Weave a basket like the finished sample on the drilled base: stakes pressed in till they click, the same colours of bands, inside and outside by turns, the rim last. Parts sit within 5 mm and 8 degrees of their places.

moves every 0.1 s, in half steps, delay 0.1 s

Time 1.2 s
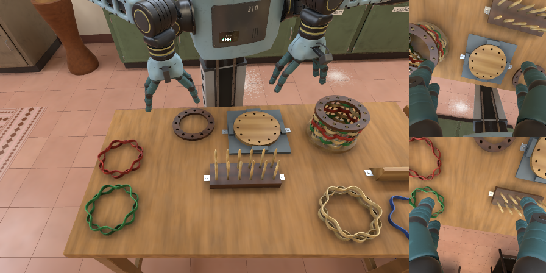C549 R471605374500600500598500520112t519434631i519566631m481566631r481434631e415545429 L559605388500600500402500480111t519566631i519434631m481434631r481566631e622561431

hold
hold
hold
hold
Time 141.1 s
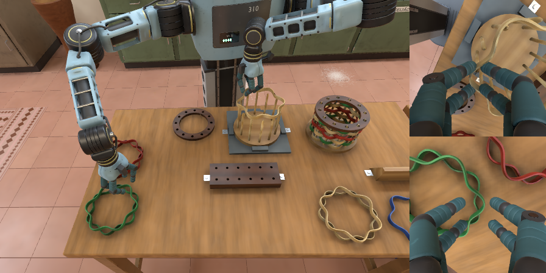C549 R424668348500600500551500586031t519476631i519524631m481523631r481476631e406586418 L533645428500600500550500414004t518511630i519491630m481490630r481510630e605568415

L502554502505500503500t501487494i499522487m499523487r499476486
L502570502507500503500i499522488m499523487r499476486
L502582502507500505500i498522488m499523487r499476486
L502582502509500506500i498522488m498523487r498476486
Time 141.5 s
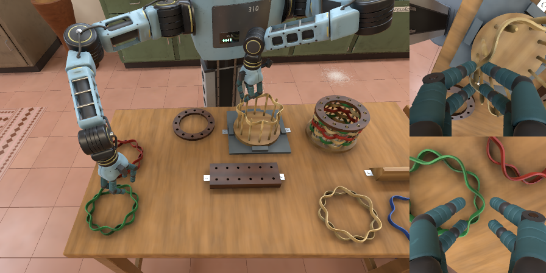C549 R424668348500600500551500586031t519476631i519524631m481523631r481476631e406586418 L533652428499600502551502414004t518511630i519491630m481490630r481510630e604572414

L502572502509500506500i498522488m498523487r498476486
L504560501512500508500i498522488m498523487r498476486
L504548501512500508500i498522488m498523487r498476486
L504534501509500506500i498522488m498523487r498476486
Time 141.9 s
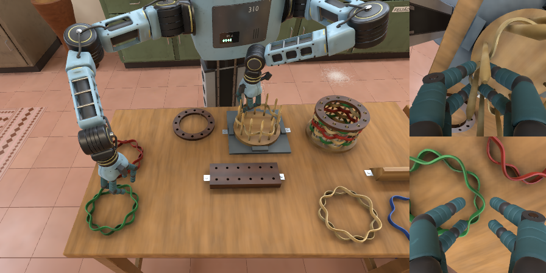C549 R424668348500600500551500586031t519476631i519524631m481523631r481476631e406586418 L533664428496600508550509414004t518511630i519491630m481490630r481510630e605580413

Li498522488m498523487r498476486
L502508502i498522488m498523487r498476486
Li498522488m498523487r498476486
Li498522488m498523487r498476486
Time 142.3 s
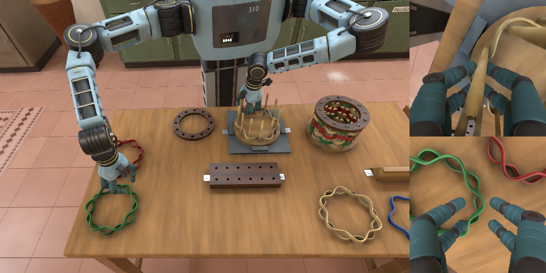C549 R424668348500600500551500586031t519476631i519524631m481523631r481476631e406586418 L533668428494599512550514415004t518511630i519491630m481490630r481510630e606583413

Li498522488m498523487r498476486
Li498522488m498523487r498476486
R502504502t500505500i500495500m500496500r500505500 Lt501493497i499512494m499512494r499487494
R502516502 L500498502t500499500i500499500m500501500r500501500
R503528504t500505500i500495500m500496500r500505500 L500496502t500502500i500498500m500498500r500502500
R501536504t500505500i500495500m500496500r500505500 Lt500504500i500496500m500496500r500504500
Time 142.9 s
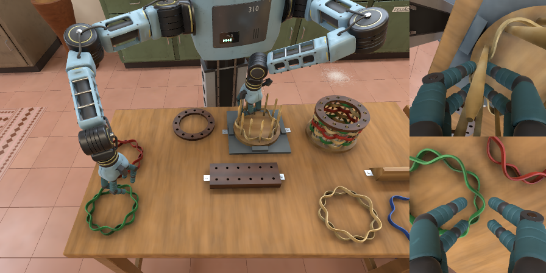C549 R424670348500600500551500586023t519480631i519520631m481521631r481480631e406586417 L533668428494599512550514415006t518512631i519489631m481489631r481511631e606583413

R501536504t500505500i500495500m500496500r500505500 L500494502t500511500i500488500m500489500r500511500
R501530504t500505500i500495500m500496500r500505500 L502490502t501513500i500486500m500487500r500513500
R502520502t500505500i500495500m500496500r500505500 L500476502493500497500t501509500i500489500m500490500e489474498
R502512502t500505500i500495500m500496500r500505500 L501458504480500490500t501503500i500495500m500495500r500504500e470452493
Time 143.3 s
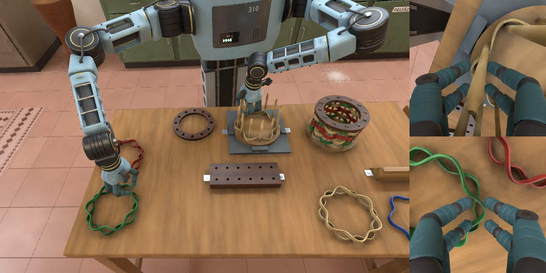C549 R424675348500600500551500586012t519486631i519515631m481516631r481485631e407587415 L533667428494599512550513415029t518524631i519478631m481478631r481522631e606582413

Rt500505500i500495500m500496500r500505500 L501442506475500486500i500499500m500499500e464444495
Rt500499500i500500499m500496501r500500499 L501432506480500490500
Rt500503499i500494498m500496499r500505498 L502416502
Rt500509495i500484493m500487494r500515493 L504396499495500497500
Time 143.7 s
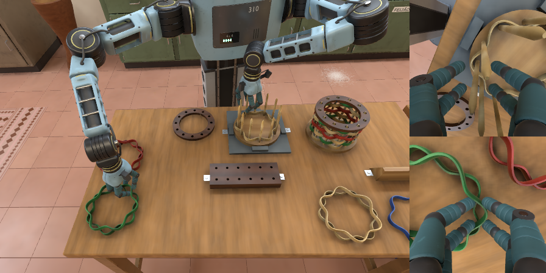C549 R424677348500600500551500586008t519489631i519513632m481514631r481488632e408587415 L533660428499600502551502414033t519525631i519475631m481476631r481524631e603575413

Rt500516493i500477489m500480490r500523489 L519392480500504498500
Rt500514493m500481490 L538404452500510498500
Rr500520490 L561432423500514500500
L577460402500518500500
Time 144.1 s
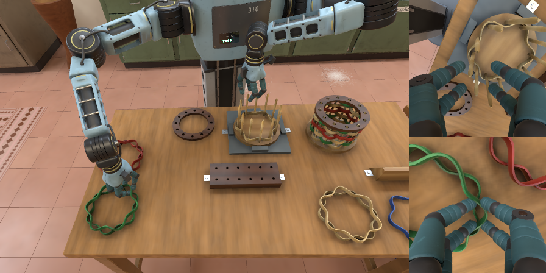C549 R424677348500600500551500586004t518491630i519511631m481511630r481491630e408588415 L535644425500600499549499413033t519525631i519475631m481476631r481524631e608568416

L587482392500520500500
L592494385500522500500
R500486502 L594498385500522498500
R500464502 L594500385500522498500
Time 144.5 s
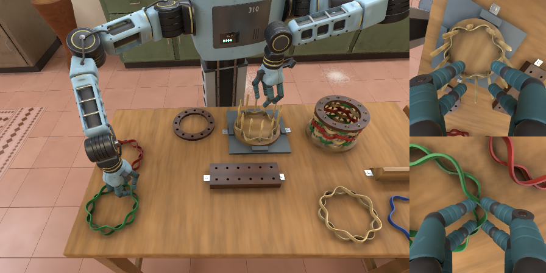C549 R424677348500600500551500586004t518491630i519511631m481511630r481491630e408588415 L547639409499600500540500408033t519525631i519476631m481476631r481524631e621569424

R505436507500498500500 L594502385500522498500e531514523
R515414515500494500500 L594506385500522498500e523516516
R537408532500484500500t501514494i500477488m500479489r500521489 L596512384498522498500e511518506
R565418555500470500500t501514493i500476486m500478487r500522487 L594522385498520498500e506524499
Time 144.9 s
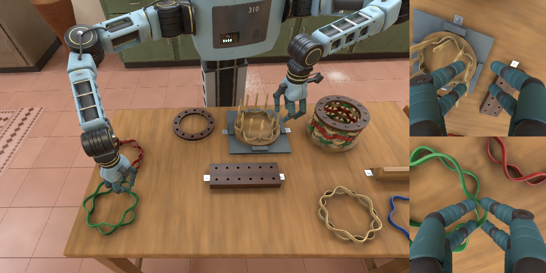C549 R424669349500600500550500587003t518491630i519511631m481511630r481491630e406586418 L561639391500600501529501404032t519525631i519476631m481476631r481524631e627572428

R589434575500460500500 L593536387498520500500e496524491
R604444586500454500500r500522488 L591548389498520500500e489528484
R609448591502450500500 L589558392498520498500e481536477
R610450595502450500500 L588562394498520498500
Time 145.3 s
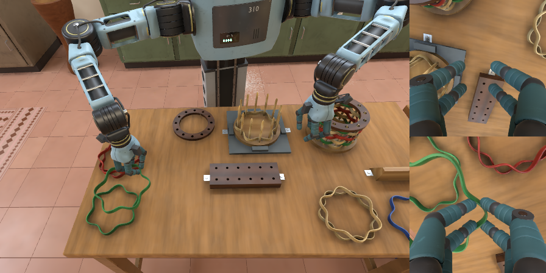C549 R436658358500600499534501594003t518491630i519510630m481511630r481491630e402585425 L575644372499600501518501402032t519525631i519476631m481476631r481524631e627575427

R612450595502450500500 L586566396498520498500
R612452595502450500500 L586568396496520499500
R612452595502450500500 L583570401496518499500
R612452595502448500500 L577574410496518499500
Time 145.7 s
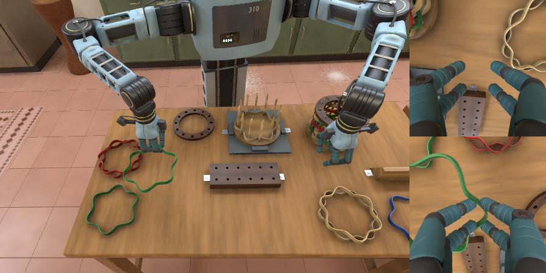C549 R455649374500600499504501600003t518491630i519510630m481511630r481491630e401585427 L589654353499600501506501400032t519525631i519476631m481476631r481524631e620584420

R613452593504448499500e522470455 L560574430496514499500
R616454588504448499500e533462437 L540568456
R619460581504448499500e552450419 L524552477
R624472572502448500500i499477487m499478488r499522488e568446406 L513532492
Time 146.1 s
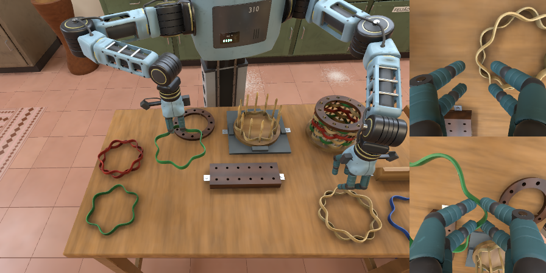C549 R471642386500600499480501598003t518491630i519510630m481511630r481491630e404582422 L597664343499600501499501400032t519525631i519476631m481476631r481524631e612591416

R627484568502448500500e585444399
R631492569502448498500
R631498577502448498500 L503504504
R626498586502448498500
